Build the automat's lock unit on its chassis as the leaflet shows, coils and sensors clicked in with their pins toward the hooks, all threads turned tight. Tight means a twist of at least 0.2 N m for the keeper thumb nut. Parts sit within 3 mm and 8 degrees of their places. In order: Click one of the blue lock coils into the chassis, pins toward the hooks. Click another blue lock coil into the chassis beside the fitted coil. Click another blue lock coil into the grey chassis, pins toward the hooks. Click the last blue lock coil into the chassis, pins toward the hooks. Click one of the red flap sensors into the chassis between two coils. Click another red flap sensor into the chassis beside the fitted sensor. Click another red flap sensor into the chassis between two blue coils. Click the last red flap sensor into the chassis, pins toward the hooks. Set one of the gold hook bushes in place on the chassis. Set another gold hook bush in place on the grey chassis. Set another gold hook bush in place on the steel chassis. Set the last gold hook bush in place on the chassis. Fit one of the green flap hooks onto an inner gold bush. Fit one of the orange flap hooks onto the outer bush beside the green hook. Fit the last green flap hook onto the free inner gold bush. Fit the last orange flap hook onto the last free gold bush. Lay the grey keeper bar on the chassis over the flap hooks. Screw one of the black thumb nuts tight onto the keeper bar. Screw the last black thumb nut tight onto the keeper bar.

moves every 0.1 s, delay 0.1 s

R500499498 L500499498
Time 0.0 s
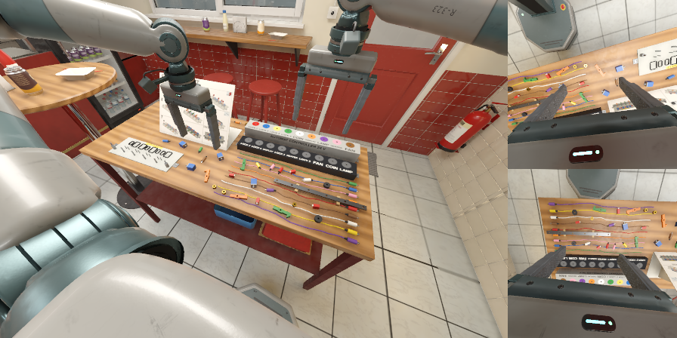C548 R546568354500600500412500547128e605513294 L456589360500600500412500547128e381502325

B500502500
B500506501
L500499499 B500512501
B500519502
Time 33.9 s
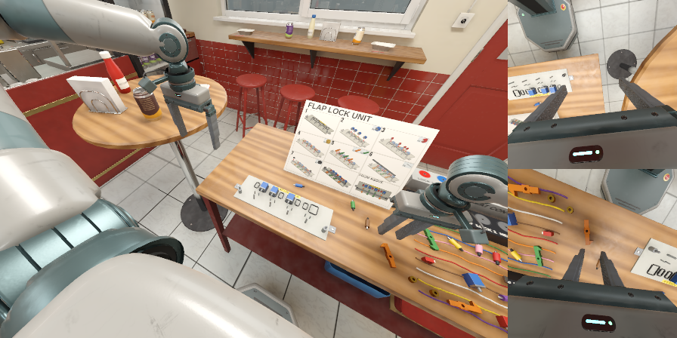C548 R610629298499600501404499527038e660536229 L455589361500600500412500547128e380502326

R578499455499493499500e511511419
R578499455500493499500e505513425
R577500455500493499500e501513429
R570503458500494499500
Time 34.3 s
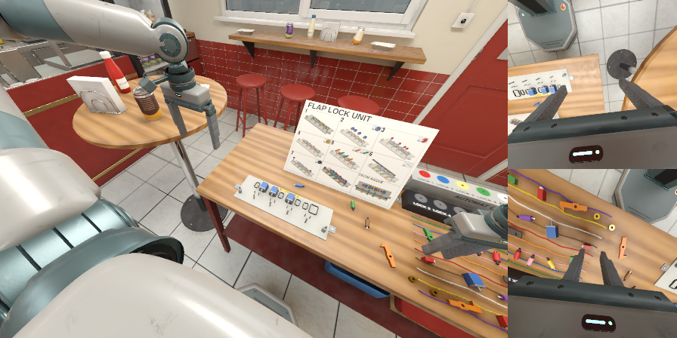C548 R635628284499600501402499520038e663539203 L455588361500600500412500547128e380502326

R561507464500495499500
R542512475
R524515486499498499500
R510513494
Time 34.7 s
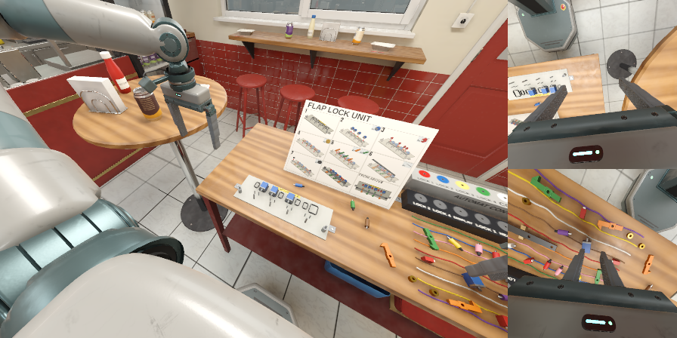C548 R653631274499600501401499515038e662544191 L455588361500600500412500547128e380502326

R503509498
hold
hold
R499500499
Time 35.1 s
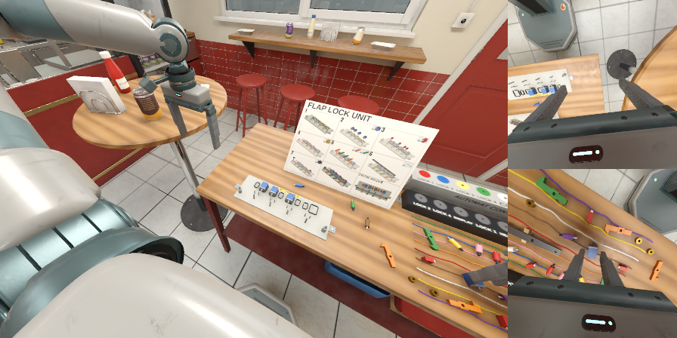C548 R655634273500600500401500514038e663544191 L455588361500600500412500547128e380502326

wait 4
R499499500
hold
hold
R499506500
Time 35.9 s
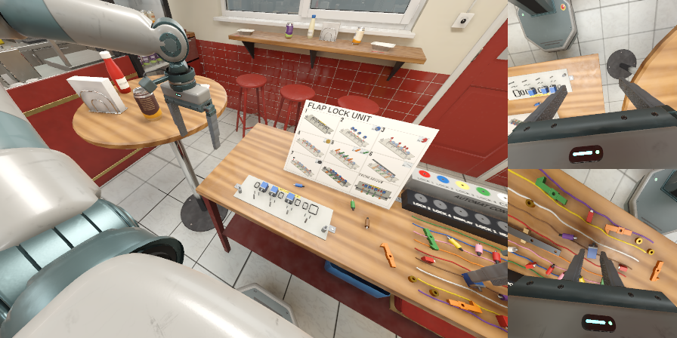C548 R655634273500600500401500514038e663544191 L455588361500600500412500547128e380502326

R499513500500501500500
R499517499
R499517499
R500512499
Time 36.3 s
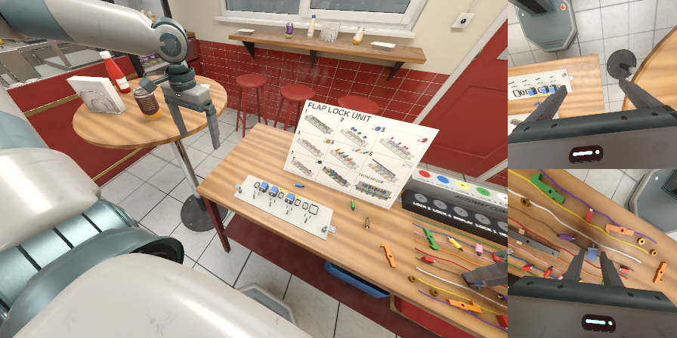C548 R654639273500600500401500515038e663546193 L455588361500600500412500547128e380502326

R500507500
R500503500
R499501499
hold
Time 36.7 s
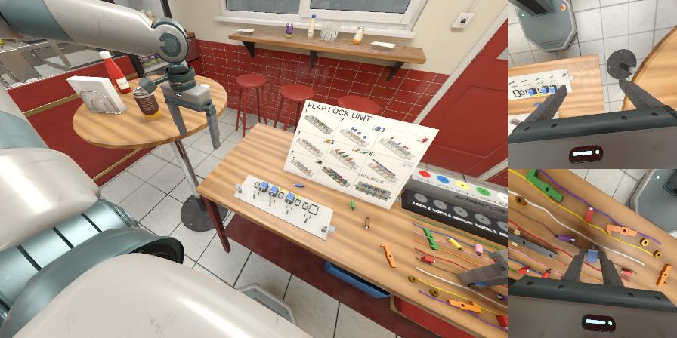C548 R655641273500600500401500515038e663546193 L455588361500600500412500547128e380502326

R499499499500500500462
hold
hold
hold
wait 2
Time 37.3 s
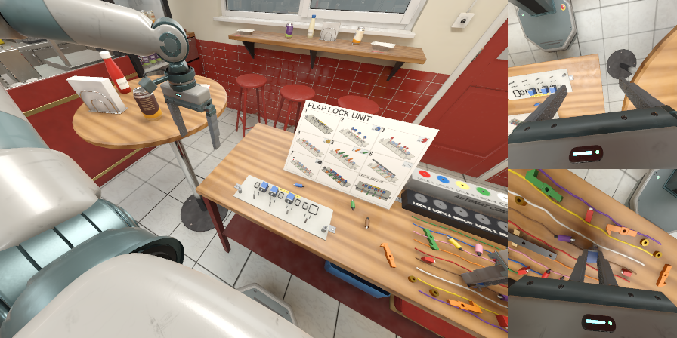C548 R654641273500600500401500515023e663546193 L455588361500600500412500547128e380502326

R499489499
R497477500
R486464506501501500500e499486504
R472458515500502500500e501482514
R453466526500504500500e502479533
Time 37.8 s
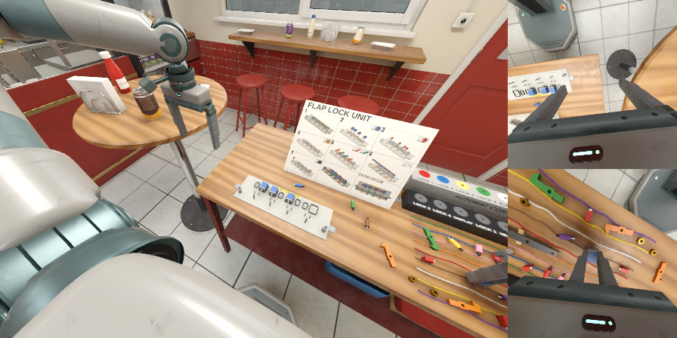C548 R653634274500600500401500515023e663543193 L455588361500600500412500547128e380502326

R438478535500506500500e502481552
R428490540500507500500e500483567
R424496542500508500500e497484575
R422498542500508501500e492487581
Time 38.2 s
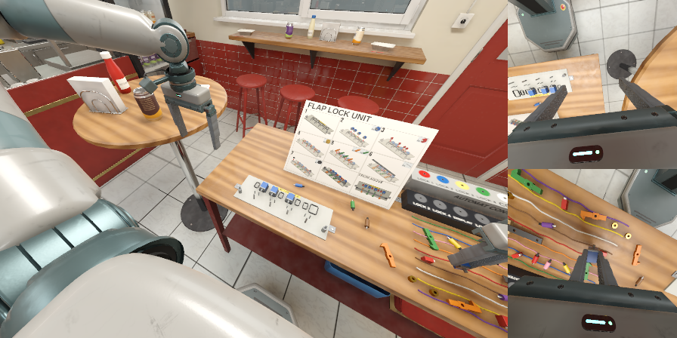C548 R634627285501600500402501522023e663537211 L455589361500600500412500547128e380502326

R422499541500508501500e487487583
R421499541500507501500e481490586
R422499542501507501500e475491586
R422499542501507501500e470492584
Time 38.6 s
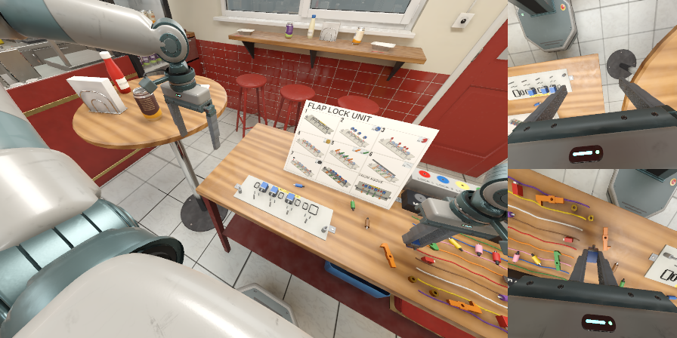C548 R610627298501600499405501530023e658533238 L455589361500600500412500547128e380502326

R422499542501508501500
R423499542501508501500
R423499542501508501500
R423500542501507501500e448501575
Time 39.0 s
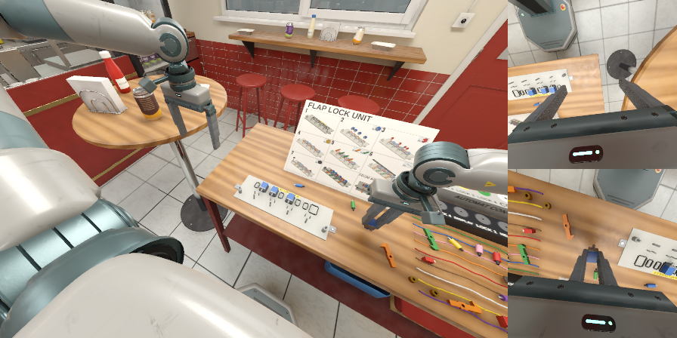C548 R582627313501600500408501539023e645532264 L455588361500600500412500547128e380502326

R425503540500507501500e445502570
R434511535501506500500
R446519528501505501500
R465523518501503501500
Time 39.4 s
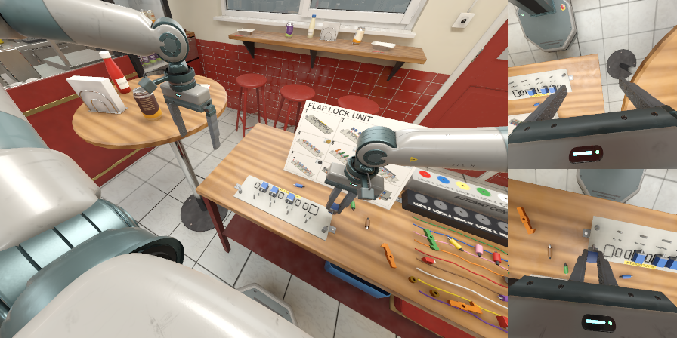C548 R560630325501600499411501545023e629533284 L456589361500600500412500547128e381502325

R482521509501502501500
R494516502
R499511499
hold
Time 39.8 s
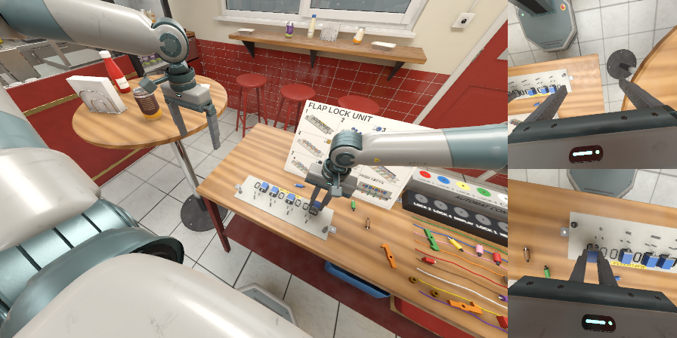C548 R556636327500600500412500547023e625538288 L456589360500600500412500547128e381502325

hold
hold
R501499499
hold
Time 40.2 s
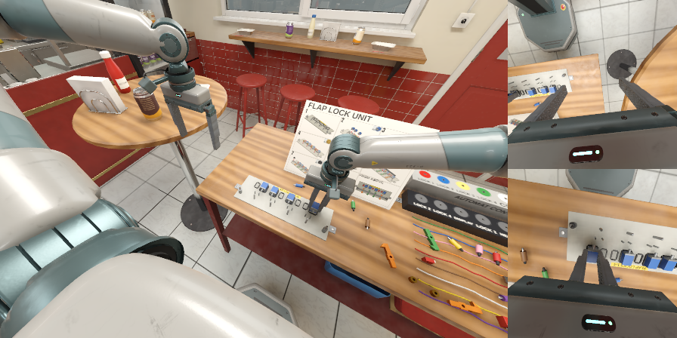C548 R556637327500600500412500547023e625539288 L456589361500600500412500547128e380502325

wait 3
R501499498
hold
hold
R501500498
R501501499
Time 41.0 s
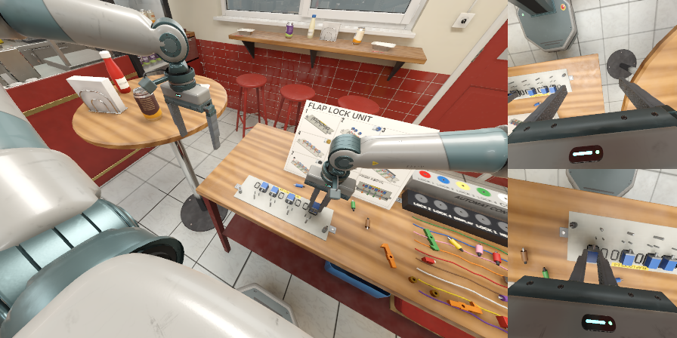C548 R556637327500600500412500547023e625539288 L456589361500600500412500547128e380502325

R501503499
R501505499
R500506499
R500506498
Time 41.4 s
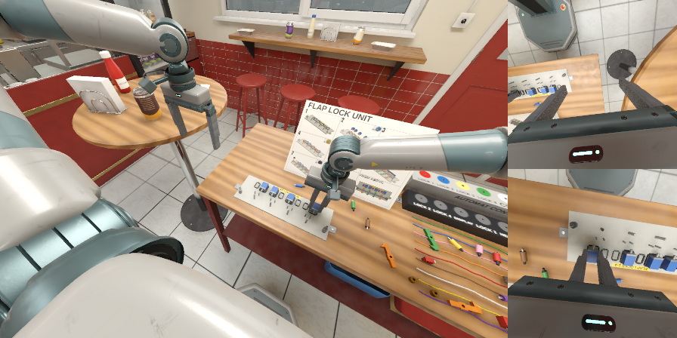C548 R556638327500600500412500547023e625540288 L456589361500600500412500547128e380502325

R500508498
R501510498
R501513499
R501516499
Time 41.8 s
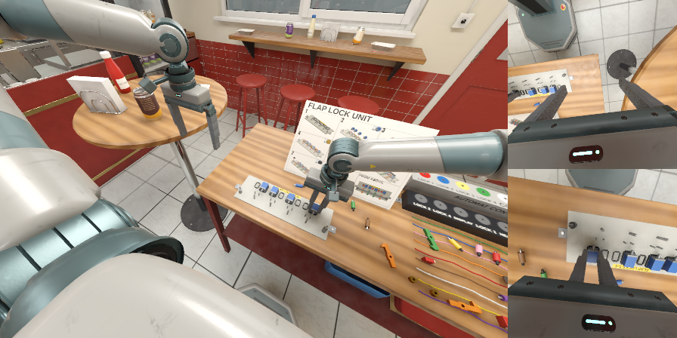C548 R556640328500600501412500547023e625541289 L456589361500600500412500547128e381502326

R501516498
hold
R501516498
hold
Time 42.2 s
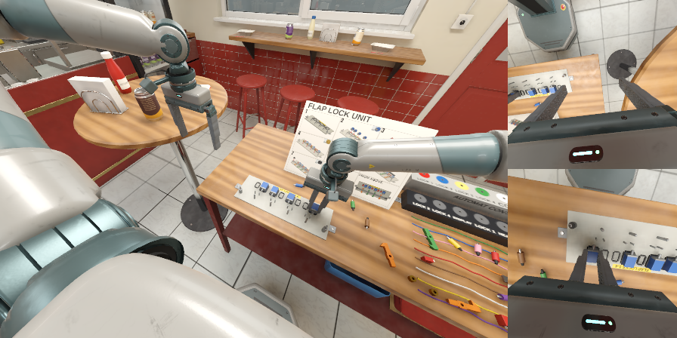C548 R556640328500600500412500547023e625541289 L456589361500600500412500547128e381502327

hold
R501508498
R501501498500500500510
R501499498500500500508
hold
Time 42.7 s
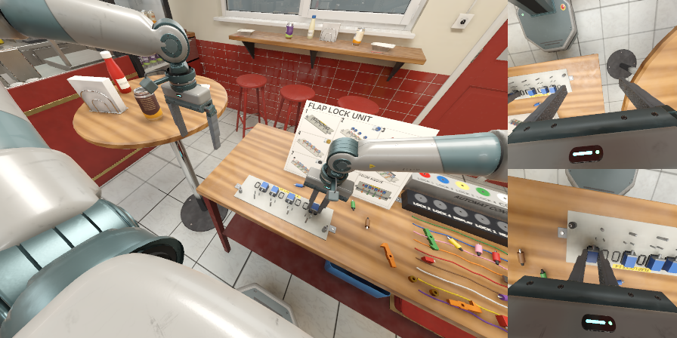C548 R556640327500600500412500547031e625541288 L456589361500600500412500547128e381502326

hold
hold
hold
hold
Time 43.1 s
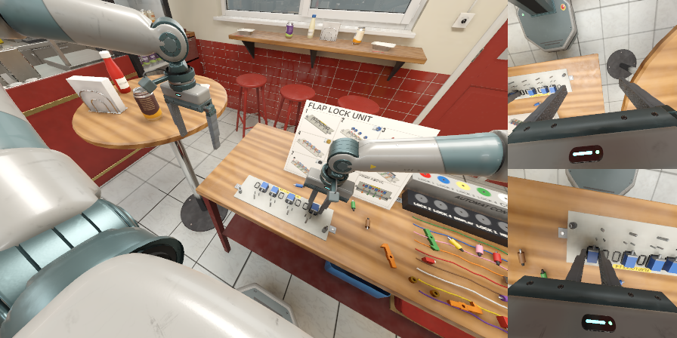C548 R556639327500600500412500547031e625541288 L456588361500600500412500547128e380502326

hold
R500490499500500500509e500490499
R503479497
R518470489501499500500
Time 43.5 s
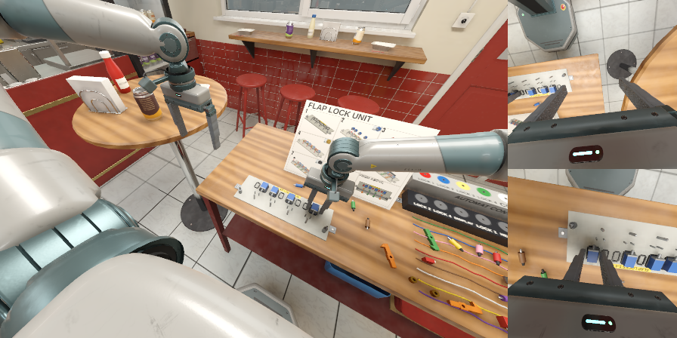C548 R556637327500600500412500547040e625539288 L456589361500600500412500547128e380502325

R536469479500498500500
R555477468500496500500
R567486462500496500500e551492440
R573494458500495500500e551496433
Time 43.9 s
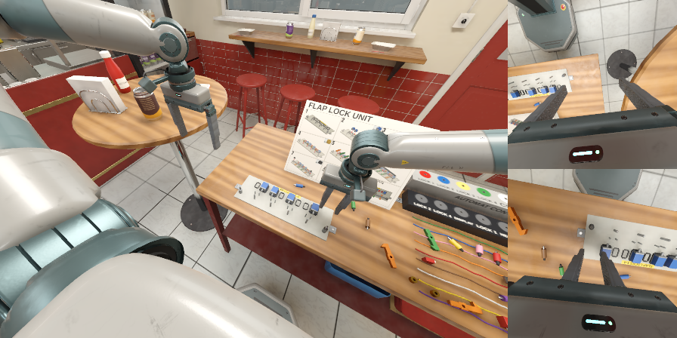C548 R570629320500600501410499544040e637533275 L456589361500600500412500547128e381502325

R575497457500495500500e548498428
R574498457499495500500e544501425
R574498457499495499500e540503422
R575499457499495499500e534505421
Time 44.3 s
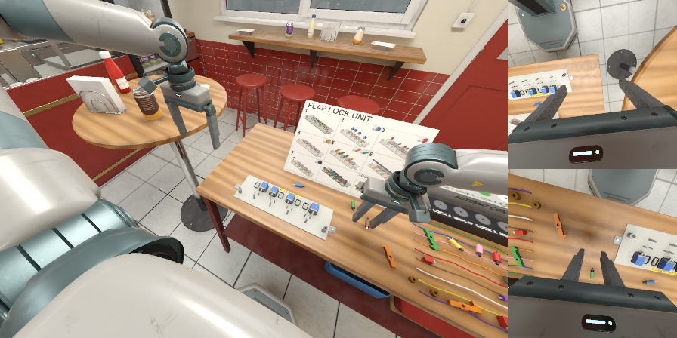C548 R594628307499600501408499539040e652533251 L455588361500600500412500547128e380502326

R575499456499495499500e530507418
R575499456499495500500e523509420
R573500457500495500500e517509422
R566504461500496499500
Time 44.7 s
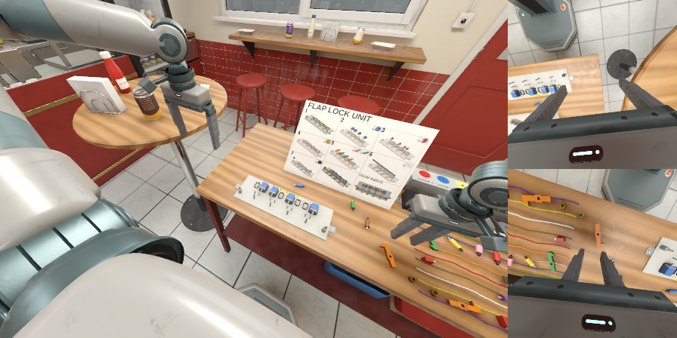C548 R617629294499600500406499534040e661535225 L455589361500600500412500547128e380502326

R556508468500497499500
R537512478
R520514488
R508513495499499499500
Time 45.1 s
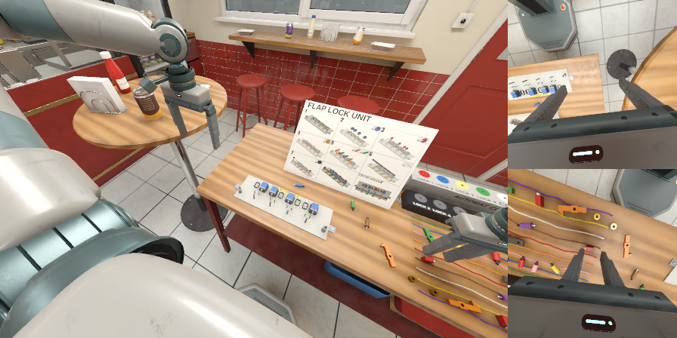C548 R632632286499600500405499531040e663539211 L455588361500600500412500547128e380502326

R502509499
R500505499
hold
hold
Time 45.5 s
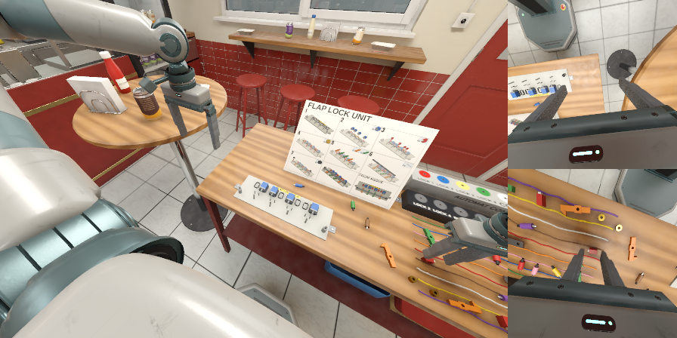C548 R633634286500600500405500530040e663540211 L455589361500600500412500547128e380502326

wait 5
R499499500
hold
hold
hold
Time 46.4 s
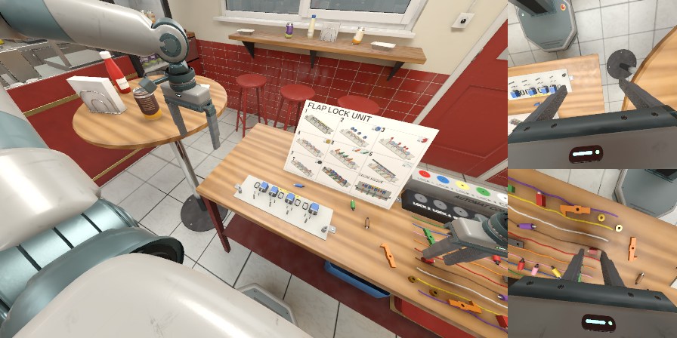C548 R633634286500600500405500530040e663540211 L455589361500600500412500547128e380502326

hold
R499507499
R499513499
R499518499
R500516499
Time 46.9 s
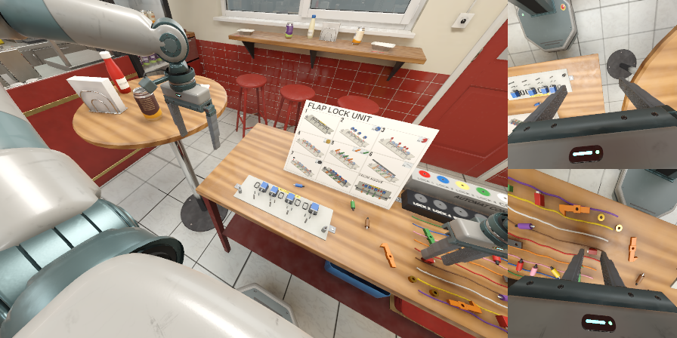C548 R632638286500600500405500530040e663541212 L455589361500600500412500547128e380502326

R500512499
R500507499501500500500
hold
R500501499
